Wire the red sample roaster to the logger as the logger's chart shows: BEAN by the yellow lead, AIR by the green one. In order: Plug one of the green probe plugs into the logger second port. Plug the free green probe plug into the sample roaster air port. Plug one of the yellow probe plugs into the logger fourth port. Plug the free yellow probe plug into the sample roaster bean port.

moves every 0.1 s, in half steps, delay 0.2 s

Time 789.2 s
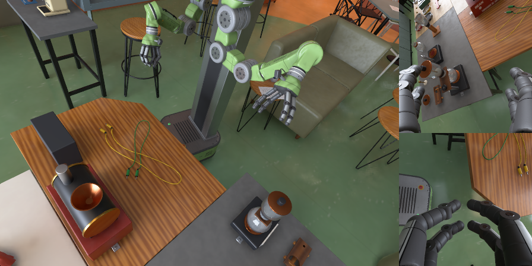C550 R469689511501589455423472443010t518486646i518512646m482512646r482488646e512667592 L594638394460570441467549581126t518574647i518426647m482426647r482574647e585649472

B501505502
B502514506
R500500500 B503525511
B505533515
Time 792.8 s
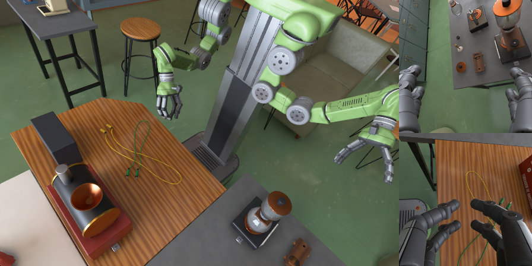C550 R499681413522579443420481443015t518484647i518516647m482516647r482484647e529664504 L663638342474570434450549571126t518574647i518426647m482426647r482574647e638649417

R437474445478526477500
R439474448476526479500
R439474448475526481500
R438476450473526483500
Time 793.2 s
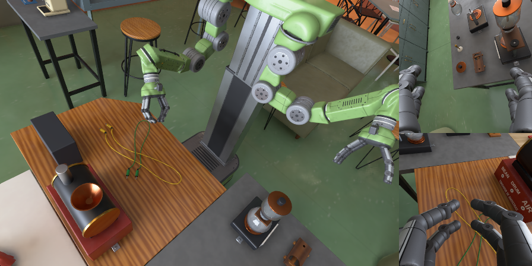C550 R486676401523565428409488461015t518484647i518516647m482516647r482484647e522664498 L663638342474570434450549571126t518574647i518426647m482426647r482574647e638649417

R440476450472528485500
R442476452472528485500
R444476453472528487500
R446480453472526488500
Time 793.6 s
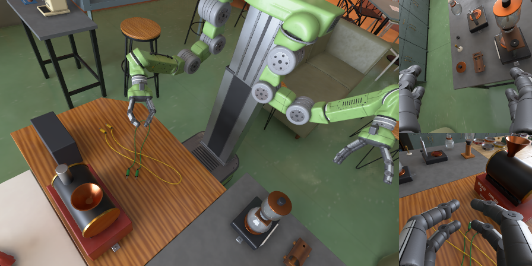C550 R475671391516550415403494478015t518484647i518516647m482516647r482484647e518664495 L663638342474570434450549571126t518574647i518426647m482426647r482574647e638649417

R457484461477522492500
R468488474483518495500
R484492489
R496496499494504499500
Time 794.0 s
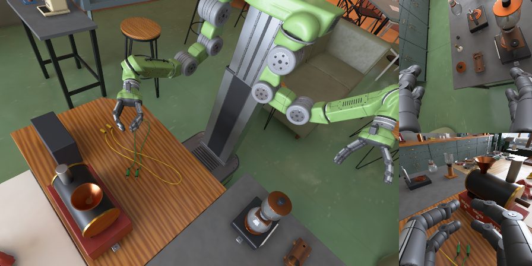C550 R463666381504533406400500496015t518484647i518516647m482516647r482484647e514666492 L663638342474570434450549572126t518574647i518426647m482426647r482574647e638649417

R500498502498502500500
hold
hold
R502500502e502506500
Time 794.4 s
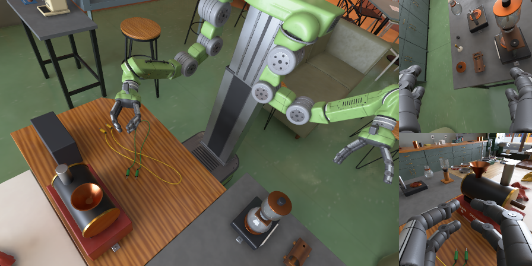C550 R462666380502531405400500498015t518484647i518516647m482516647r482484647e514666492 L663638342474570434450549571126t518574647i518426647m482426647r482574647e638649417

R501504504e502512500 L499504504
R501514504e502518500 L499512504
R499524504e498528500 L499522504e498522502
R499534504e498538500 L501532504e500534500
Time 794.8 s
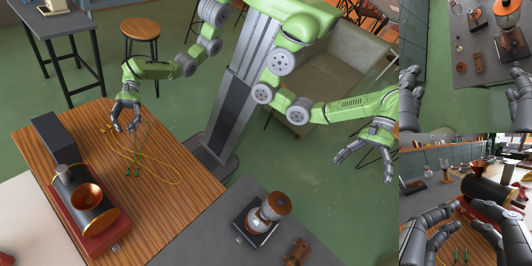C550 R463667380502531405400500498015t518484647i518516647m482516647r482484647e514668492 L663639342474570434450549571126t518574647i518426647m482426647r482574647e638651417

R499542504e500548500 L501544504e500546500
R500552502e500552500 L500550502e500552500
R500558502e502554500 L500558502e498558502
R502558502e502552502 L499558504e498556502
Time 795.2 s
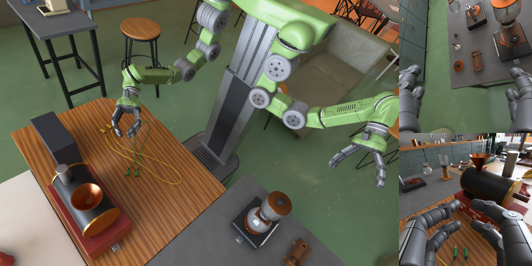C550 R462677380502531405400500498015t518484647i518516647m482516647r482484647e514678492 L663649342474570434450549571126t518574647i518426647m482426647r482574647e638660417

R501550504e502548502 L501550504e500550502
R501544504e500546500 L501542504e500544500
R499542504e500546500 L501542504e500544500
R500544502e500546500 L499542504e500546498
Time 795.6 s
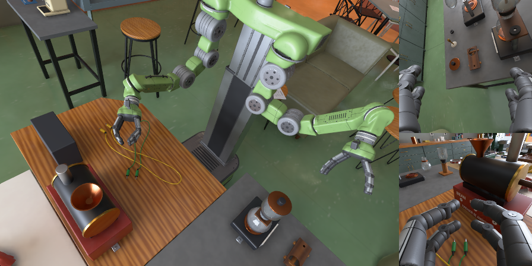C550 R463688380502531405400500498015t518484647i518516647m482516647r482484647e515688492 L663660342474570434450549571126t518574647i518426647m482426647r482574647e638671417

R500544502e500546500 L500542502e500546498
R499542504e500546500 L500542502e500546500
R499542504e500546500 L499542504e500546500
R499546504e500546500 L499544504e500546500
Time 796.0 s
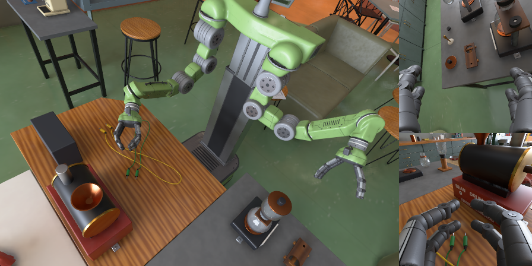C550 R462698380502531405400500498015t518484647i518516647m482516647r482484647e514698492 L663670342474570434450549571126t518574647i518426647m482426647r482574647e638680417

R502544502e500544500 L501544504e500544500
R502544502e500544500 L502544502e500544500
R500542502e500544500 L502542502e500544500
R499542504e500544500 L499542504e500544500
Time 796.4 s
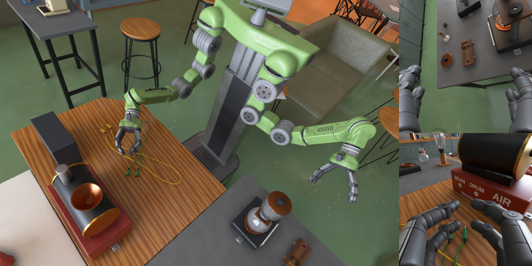C550 R463707380502531405400500498015t518484647i518516647m482516647r482484647e515708492 L663679342474570434450549571126t518574647i518426647m482426647r482574647e638690417

R499538504e500542500 L499538504e500542500
R501538504e500542500 L499538504e500542500
R500534502e500540500 L500534502e502538498
R500528502e498536498 L500526502e503532496
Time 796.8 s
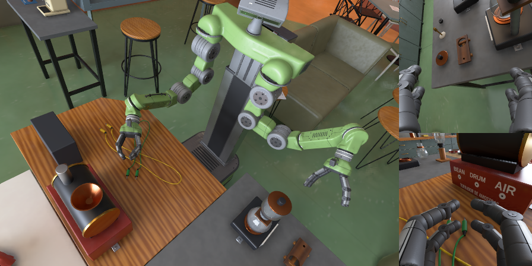C550 R462716380502531405400500498015t518484647i518516647m482516647r482484647e514717492 L663688342474570434450549571126t518574647i518426647m482426647r482574647e638699417

R500516502e498524498 L501514504e502518498
L501504504
hold
hold
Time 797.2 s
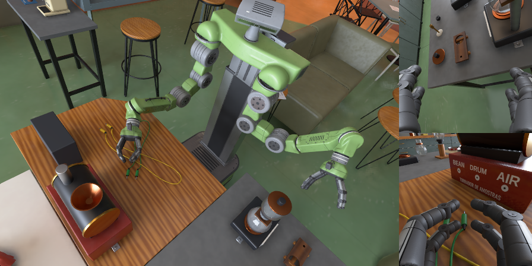C550 R462720380502531405400500498015t518484647i518516647m482516647r482484647e514722491 L663692342474570434450549571126t518574647i518426647m482426647r482574647e638703417

hold
hold
R503510493
R505522485500502500500
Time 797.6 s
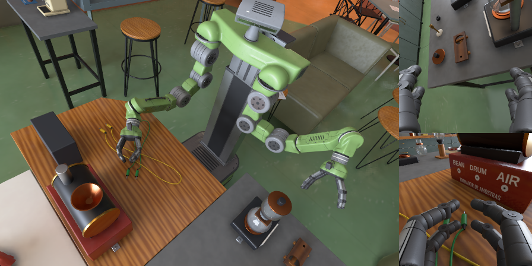C550 R462720380502531405400500498015t518484647i518516647m482516647r482484647e514722491 L663692342474570434450549571126t518574647i518426647m482426647r482574647e638703417

R505528483500504500500
R505526485
R504528489498502500500
R503524493
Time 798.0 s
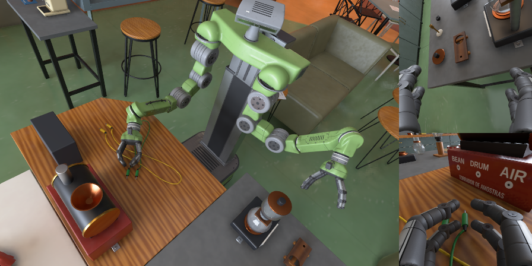C550 R463725377501531405400500499015t518484647i518516647m482516647r482484647e515723491 L663692342474570434450549571126t518574647i518426647m482426647r482574647e638703417

R500520498
R500512500
hold
hold
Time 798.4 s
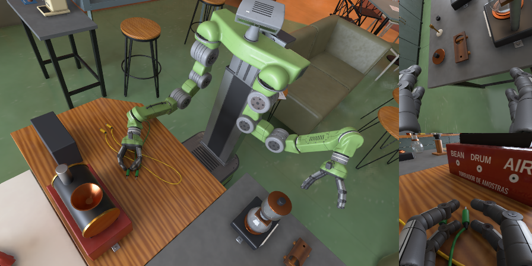C550 R464729375500530405400500500015t518484647i518516647m482515647r482484647e515724490 L663692342474570434450549571126t518574647i518426647m482426647r482574647e638703417

hold
R499506504
R499502504t500503500i500497500m500497500r500503500
Rt500505500i500494500m500495500r500505500
Rt500505500m500494500r500506500
R499502504t500505500i500494500m500494500r500506500
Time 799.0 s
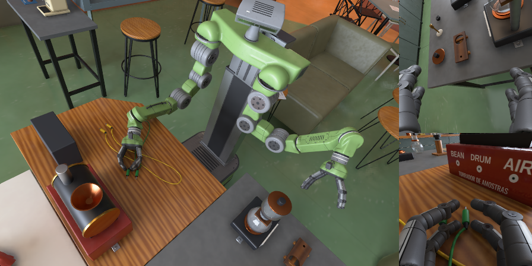C550 R464729375500530405400500500012t518486647i518514647m482515647r482485647e515724490 L664692342474570434450549571126t518574647i518426647m482426647r482574647e638703417

Rt500505500i500494500m500493500r500506500
Rt500505500i500494500m500493499r500507499
Rt500505500i500494500m500498499r500502499
Rt500506499i500493499m500498498
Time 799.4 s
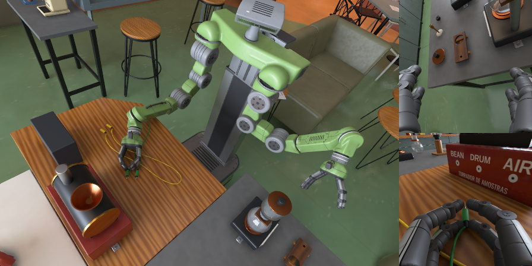C550 R463729375500530405400500500000t518493647i518507647m482511648r482490648e515724490 L663692342474570434450549571126t518574647i518426647m482426647r482574647e638703417

Rt500505499i500495498m500495498r500504498
Rt500512493i500481490m500480491r500519491
Rt500525484i500463474m500461476r500538476
Rt500537471i500450453m500448455r500550456
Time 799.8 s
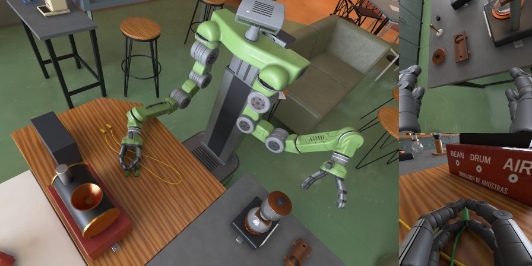C550 R463729375500530405400500500000t518494648i518506648m482511648r482490647e515724490 L663692342474570434450549571126t518574647i518426647m482426647r482574647e638703417

Rt500538468i500448447m500446449r500552450
Ri500448447m500447449
hold
Rt500536470
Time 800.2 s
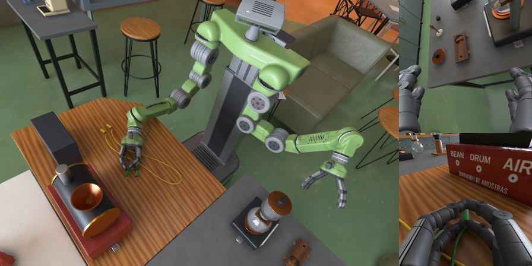C550 R463729375500530405400500500000t518497645i518506647m482508647r482492646e515724490 L663692342474570434450549571126t518574647i518426647m482426647r482574647e638703417

hold
hold
hold
hold
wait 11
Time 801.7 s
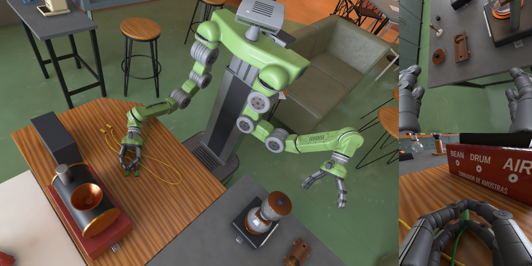C550 R463729375500530405400500500000t518498645i518506647m482508647r482492646e515724490 L663692342474570434450549571126t518574647i518426647m482426647r482574647e638703417

hold
R500494502
R499484504502502500500
R495464507500508500500
R487452514498516500500
R465454536498526500500
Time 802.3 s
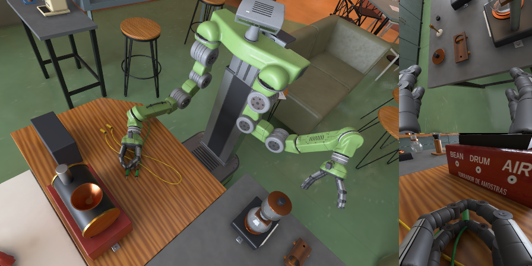C550 R463726375498531405400500502000t518498645i518506647m482508647r482492646e515723490 L663692342474570434450549571126t518574647i518426647m482426647r482574647e638703417

R442462556500534500500
R428472566498536500500
R426480567498536502500
R424486569498538502500
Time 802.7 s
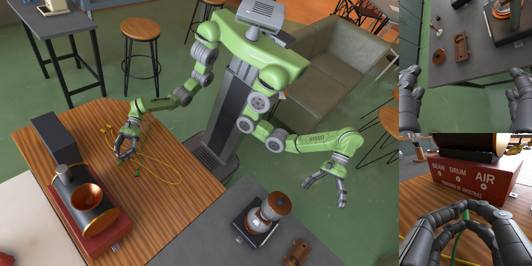C550 R452718385478530407403501524000t518498645i518506647m482508647r482492646e518723495 L664692342474570434450549571126t518574647i518426647m482426647r482574647e638703417

R424486569500538502500
R424486567500538500500
R424486567498538500500
R422490567498538502500
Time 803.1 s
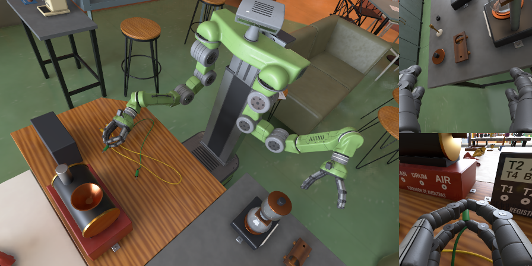C550 R435715399454530416413500548000t518498645i518506647m482508647r482492646e520722499 L663692342474570434450549571126t518574647i518426647m482426647r482574647e638703417

R425500563500536502500
R443518540500530502500
R464532518500524500500
R483528503500514500500
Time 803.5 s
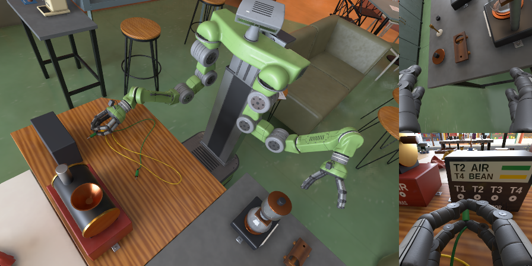C550 R420715412435528430427500568000t518498645i518506647m482508647r482492646e519722500 L663692342474570434450549571126t518574647i518426647m482426647r482574647e638703417

hold
hold
hold
hold
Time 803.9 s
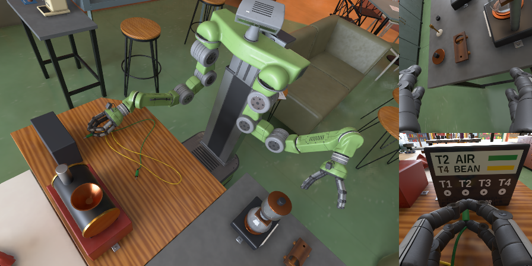C550 R418719412431528434431500572000t518498645i518506647m482508647r482492646e519723499 L663692342474570434450549571126t518574647i518426647m482426647r482574647e638703417

R487496491503500496500
R476494479507500493500
R469492472507500493500
R468494474505502493500
R476496479
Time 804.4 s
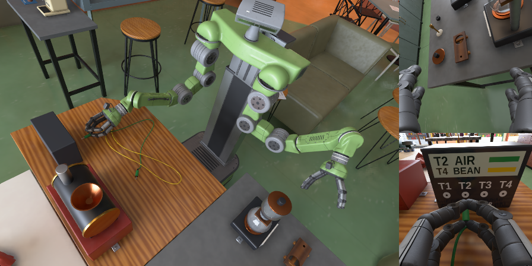C550 R415718409431531435431500572000t518498645i518506647m482508647r482492646e516721497 L664692342474570434450549571126t518574647i518426647m482426647r482574647e638703417

R484498487502500498500
R489498492
R491498496
R493498497
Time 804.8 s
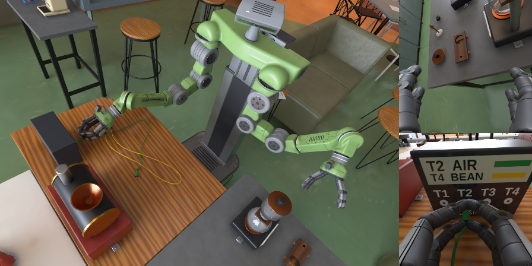C550 R410718404432536436432500573000t518498645i518506647m482508647r482492646e509717491 L663692342474570434450549571126t518574647i518426647m482426647r482574647e638703417

R493500497
R493498495
R491498492
R488498490
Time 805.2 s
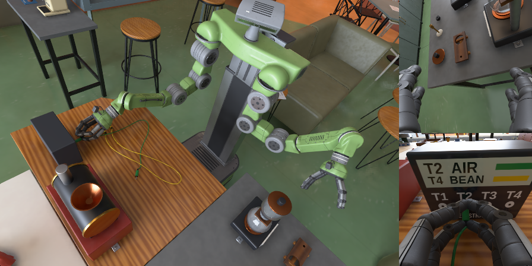C550 R408718403432536436431500573000t518498645i518506647m482508647r482492646e508716490 L663692342474570434450549571126t518574647i518426647m482426647r482574647e638703417

R486500489
R484498487
R481500484
R482500486
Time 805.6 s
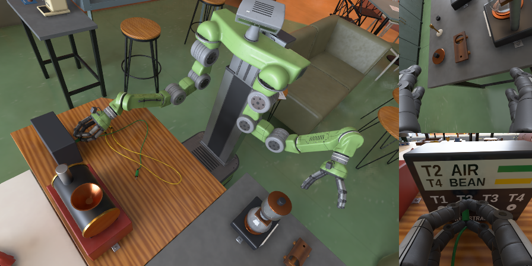C550 R407718402432536436431500573000t518498645i518506647m482509647r482492646e507716489 L664692342474570434450549571126t518574647i518426647m482426647r482574647e638703417

hold
hold
R493498497
R498498502
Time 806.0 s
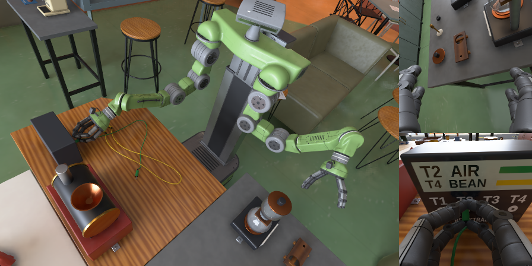C550 R406718401432537437432500573000t518498645i518506647m482508647r482492646e505715488 L664692342474570434450549571126t518574647i518426647m482426647r482574647e638703417

R499498504
R501498504
hold
hold
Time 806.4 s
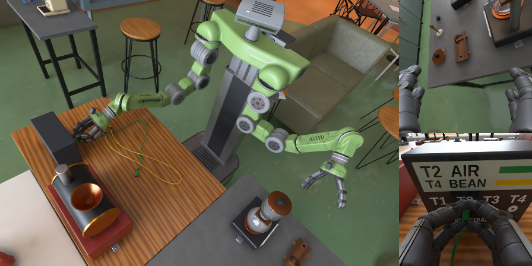C550 R406718401432536436432500573000t518498645i518506647m482508647r482492646e506715488 L663692342474570434450549571126t518574647i518426647m482426647r482574647e638703417

hold
hold
hold
hold
hold
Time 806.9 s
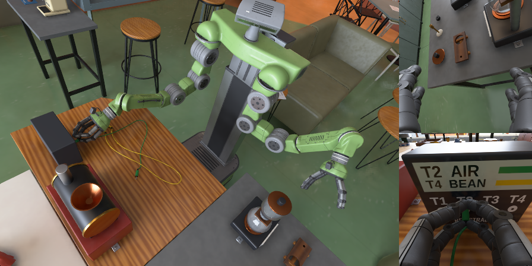C550 R406718401432536436431500573000t518498645i518506647m482508647r482492647e506716489 L663692342474570434450549571126t518574647i518426647m482426647r482574647e638703417

hold
hold
hold
hold
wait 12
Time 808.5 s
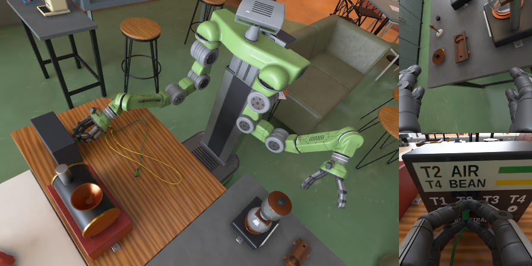C550 R406718401432536436431500573000t518498645i518506647m482508647r482492647e506716489 L663692342474570434450549571126t518574647i518426647m482426647r482574647e638703417

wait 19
Rt500534472i500449450m500449453r500550453
Rt500521485i500464472m500463473r500536474
Rt500499498i500492493m500491494r500509494
Rt500488501i500509499m500507500r500493500
Rt500489502i500510500m500508500r500492500
Rm500508500r500492500
Ri500505501m500504500
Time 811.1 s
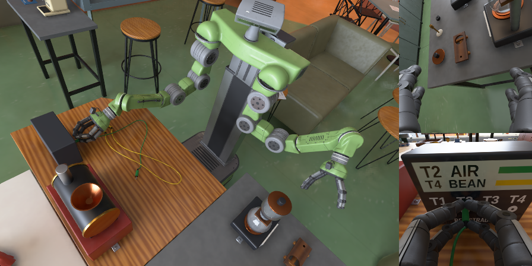C550 R406718401432536436432500573002t518490645i518508645m482511646r482489646e506716489 L663692342474570434450549571126t518574647i518426647m482426647r482574647e638703417

Rt500499500m500501500r500499500
Rm500499500
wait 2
R512484512500498500500r500501500
R529470518500494500500
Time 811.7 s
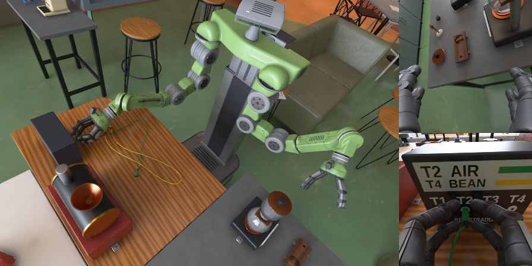C550 R406718401432536436432500573015t518484647i518515646m482516646r482484646e506716489 L663692342474570434450549571126t518574647i518426647m482426647r482574647e638703417

R557470509498482500500
R581480493498472502500
R594492479498466502500
R597500470498466502500
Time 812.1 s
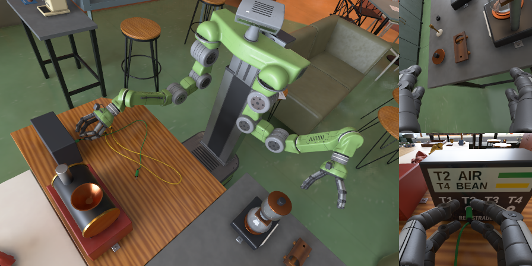C550 R415713402438535430426500567015t518484647i518515647m482516646r482485646e512717493 L663692342474570434450549571126t518574647i518426647m482426647r482574647e638703417

R596504465498466500500
R594504465498464500500
R596504467498464500500
R596504467498464500500
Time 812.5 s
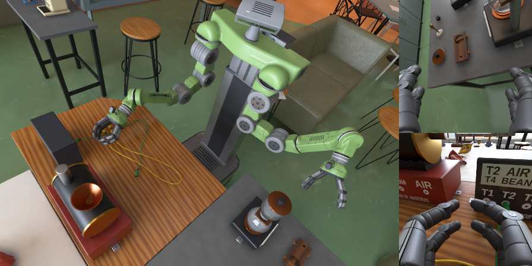C550 R436713395455534417412500547015t518484647i518515647m482516646r482485646e518719496 L663692342474570434450549571126t518574647i518426647m482426647r482574647e638703417

R596506465496464499500
R594506465496464501500
R594512465498464500500
R590518468498466500500
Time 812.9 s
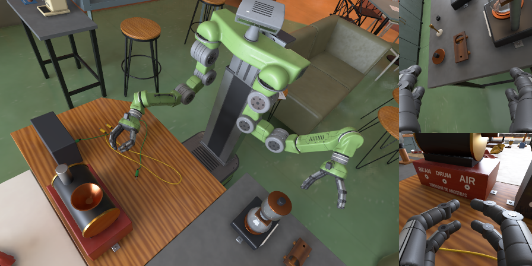C550 R456714388477532408403500524015t518484647i518515647m482516646r482485646e521721497 L663692342474570434450549571126t518574647i518426647m482426647r482574647e638703417

R563532479498470500500
R532542490498476500500
R511530498498486500500
R502512500
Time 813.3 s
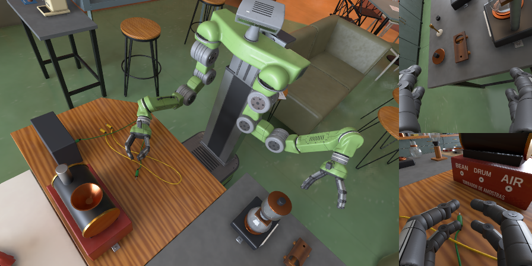C550 R472719382498531405400500502015t518484647i518515647m482516646r482485646e522723496 L664692342474570434450549571126t518574647i518426647m482426647r482574647e638703417

hold
hold
hold
hold
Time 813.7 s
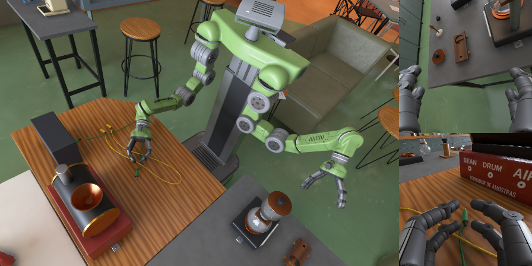C550 R473722381501531405400500498015t518484647i518515647m482516646r482485646e522723496 L664692342474570434450549571126t518574647i518426647m482426647r482574647e638703417

R501514484500502498500
R502526468
R504528470500502500500
R501524484500502500500
R501518496
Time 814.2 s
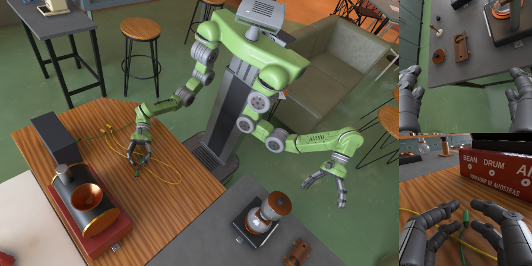C550 R473726377501531405400501499015t518484647i518515647m482516646r482485646e521724494 L663692342474570434450549571126t518574647i518426647m482426647r482574647e638703417

R500512502
R500506502
hold
hold
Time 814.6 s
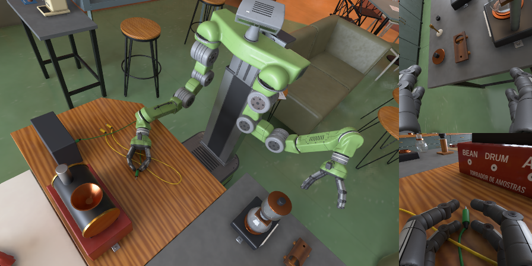C550 R473729375500531405400501500015t518484647i518515647m482516646r482485646e521724493 L663692342474570434450549571126t518574647i518426647m482426647r482574647e638703417

Rt500503500i500497500m500498501r500502501
Rt500505500i500495500m500496500r500504500
Rt500505500m500496500r500505500
Rt500505500i500495500m500495500r500506500
Rt500505500i500495500m500495500r500505500
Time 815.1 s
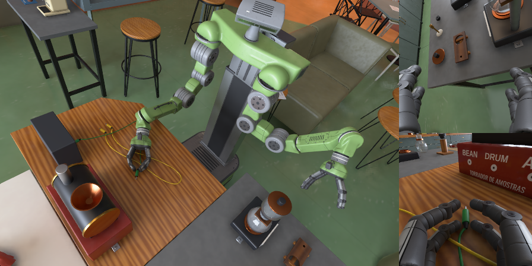C550 R473729375500531405400501500008t518488647i518512647m482514647r482486647e521724493 L663692342474570434450549571126t518574647i518426647m482426647r482574647e638703417

Rt500505500i500495500m500494500r500506500
Rt500505500i500495500m500499499r500504499
Rt500505500i500494500m500499499r500502499
Rt500506500i500494500r500501499
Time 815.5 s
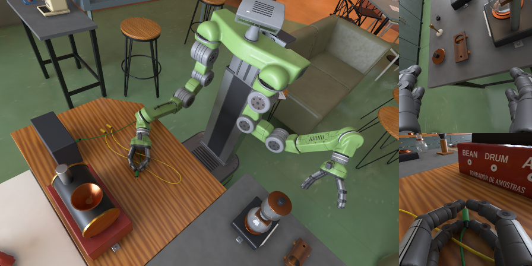C550 R473729375500531405400501500000t518494647i518508647m482511648r482490648e521724493 L664692342474570434450549571126t518574647i518426647m482426647r482574647e638703417

Rt500503499i500496498m500497499r500504499
Rt500509496i500487494m500488496r500513496
Rt500509495r500513495
Ri500487494m500488496
